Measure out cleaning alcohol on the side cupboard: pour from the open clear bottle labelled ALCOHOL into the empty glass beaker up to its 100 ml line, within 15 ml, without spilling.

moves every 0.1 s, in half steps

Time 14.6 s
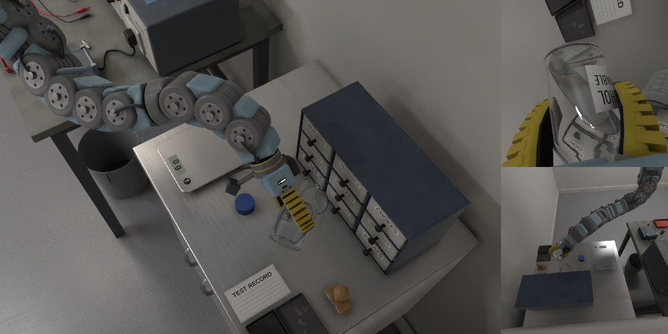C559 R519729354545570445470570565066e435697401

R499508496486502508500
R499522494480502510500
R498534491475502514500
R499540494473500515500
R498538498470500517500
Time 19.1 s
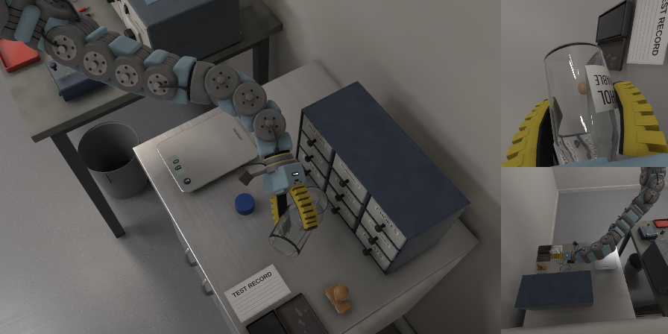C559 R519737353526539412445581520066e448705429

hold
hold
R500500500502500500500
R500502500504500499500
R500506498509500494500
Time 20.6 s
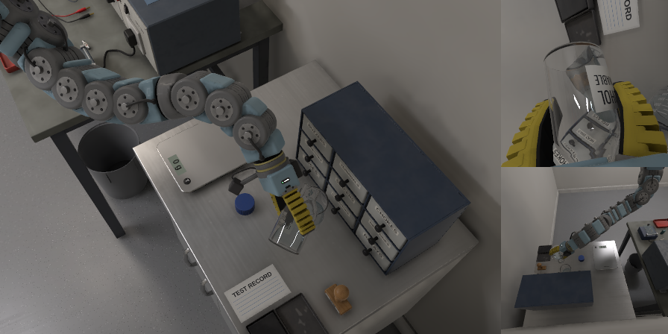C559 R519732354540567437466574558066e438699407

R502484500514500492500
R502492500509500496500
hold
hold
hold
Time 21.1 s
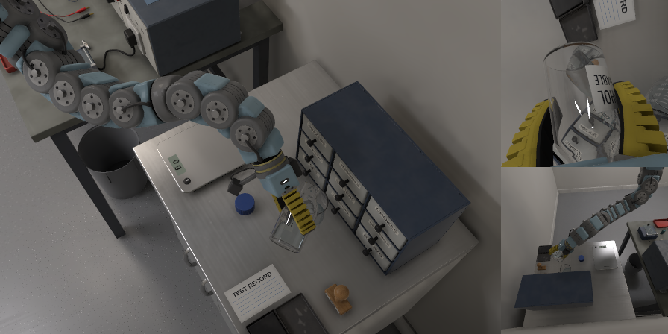C559 R519731354542569441468572562066e437698404

hold
hold
hold
hold
hold
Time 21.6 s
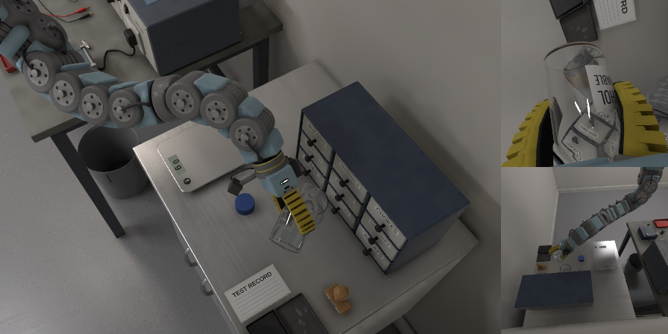C559 R519731354542569441468572562066e437698404

hold
hold
hold
hold
R486500512505500497500
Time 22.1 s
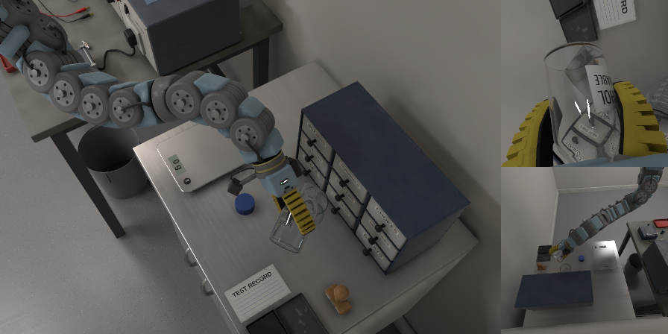C559 R519731354542569441468572562066e437698404

R471502525510498492500
R461508537514498490500
R462510550520498490500
R464512562524498490500
R464510573527498487500
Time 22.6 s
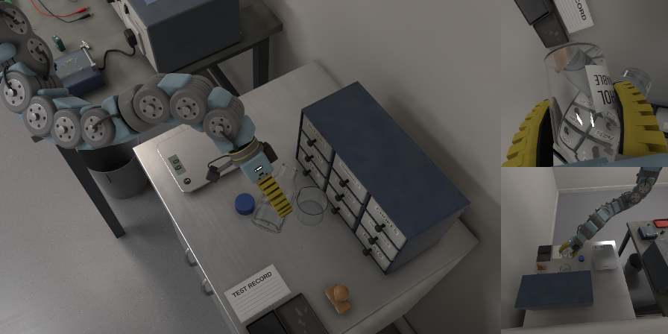C559 R509733366549572452474565571066e423703395

R470510586529496485500
R476512595531496485500
R486512599531496485500
R494510601531496485500
R497512601529498487500
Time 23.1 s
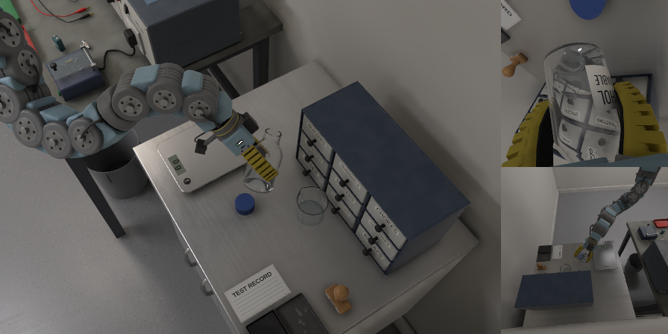C559 R504736394562575476481545587066e414712398

R501510604529498487500
R507508603527496487500
R510508599527496487500
R512510600527498487500
R514512600525498488500
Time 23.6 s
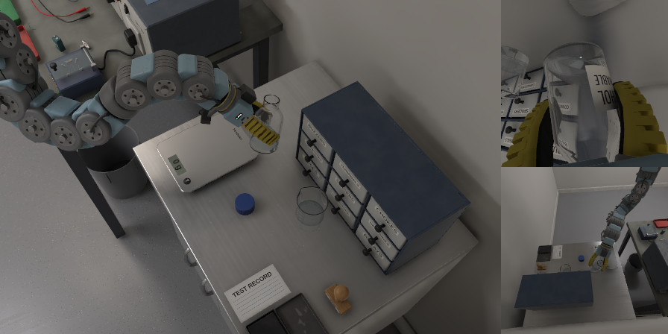C559 R506740422571570495483524596066e412721411

R516514599522496490500
R521512595520498490500
R523514596520498490500
R523516598518498491500
R523516596516498491500
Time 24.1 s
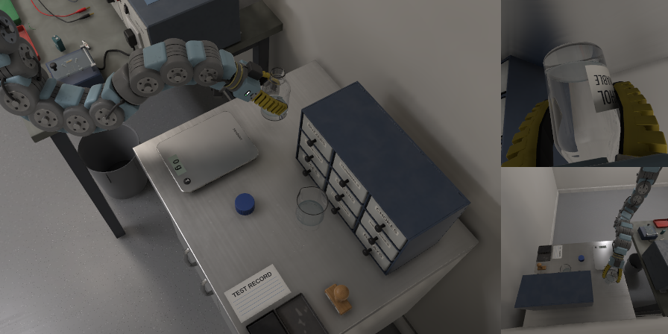C559 R512744448577563509483507598066e413728427

R526518590514498492500
R527522582511498496500
R525524576507498497500
R523524563505498497500
R519526550
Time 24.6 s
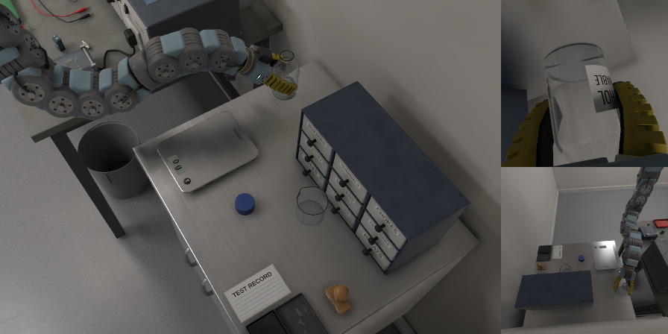C559 R519751467579560515481500598066e416731442

R517520538
R515522529
R509520516
R506514509
hold
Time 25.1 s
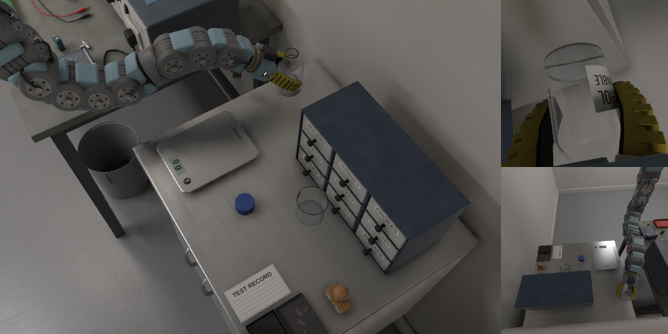C559 R523756475579560515481500598066e418732447

hold
hold
R500504498498500500523
hold
hold
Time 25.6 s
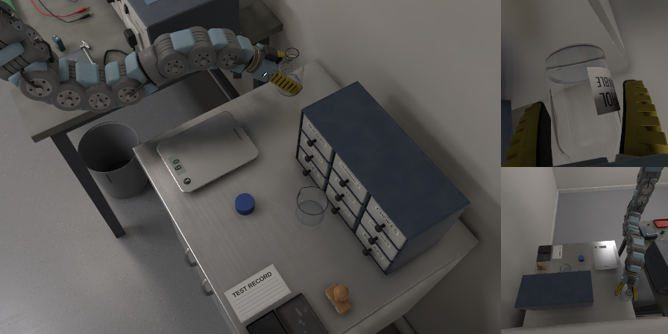C559 R523757474579560515481501598090e419732448

hold
R496500499
R484498497
R469496494
R455490492
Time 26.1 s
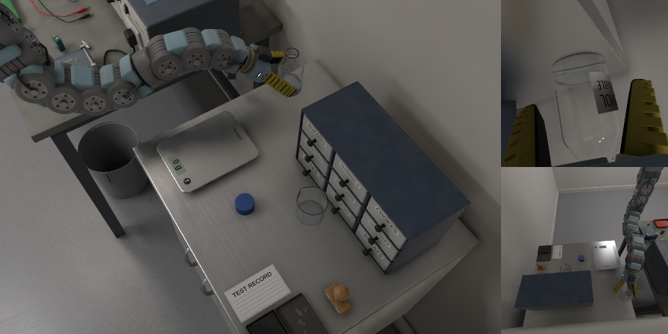C559 R517756473579560515481501598092e415733446

R447480490
R439474487
R435462488
R439452489
R445448490
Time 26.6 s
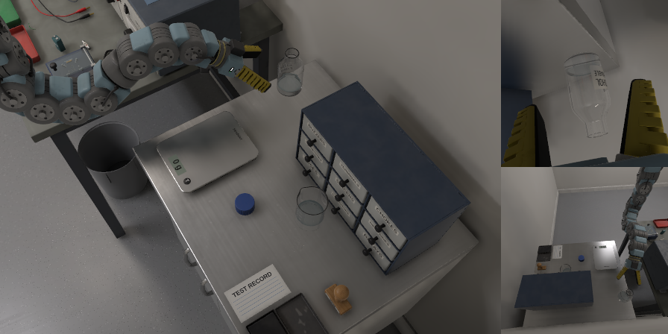C559 R500746470579559515481501598092e403734442

R459446492
R472448495
R484458497
R490466498
R496480499
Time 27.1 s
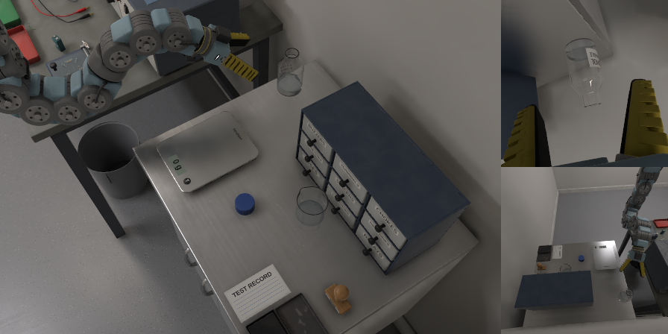C559 R494734469579559515481501598092e400730441

hold
hold
hold
hold
hold
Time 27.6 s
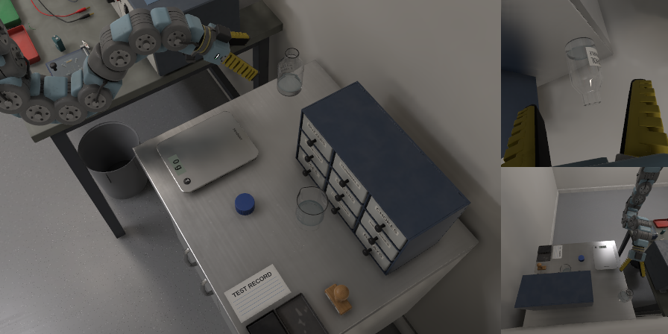C559 R494734469579559515481501598092e401730441

hold
hold
hold
hold
hold
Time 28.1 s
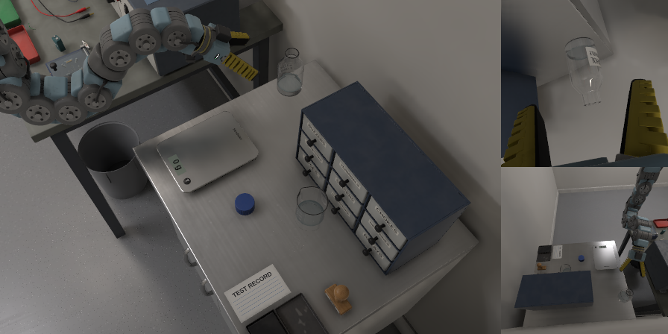C559 R494734469579559515481501598092e401730441

hold
hold
hold
hold
hold
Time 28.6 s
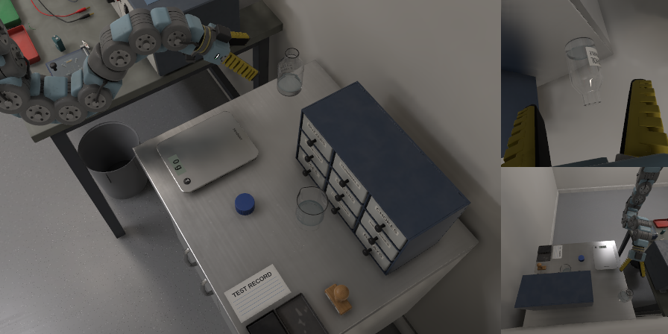C559 R494734469579559515481501598092e401730441

done
